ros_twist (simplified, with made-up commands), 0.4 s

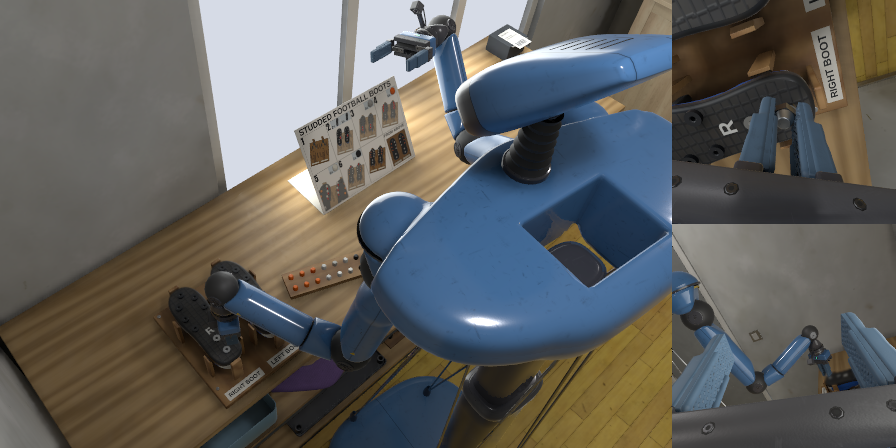R 565 -167 1445, -26 96 13, 93 29 -24, 94. L 374 428 968, 0 -1 -100, -93 37 0, 17. Base. Camera -356 683 2388, 49 -38 -79, -57 -82 4

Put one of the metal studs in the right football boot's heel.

right_twist: {linear: {x: 0.000, y: 0.000, z: 0.000}, angular: {x: 0.00, y: 0.00, z: 0.00}}
right_gripper: {position: 0.094}
left_twist: {linear: {x: -0.002, y: 0.039, z: -0.050}, angular: {x: -0.01, y: 0.00, z: 0.19}}
left_gripper: {position: 0.000}
cmd_vel: {linear: {x: 0.000, y: 0.000}, angular: {z: 0.000}}
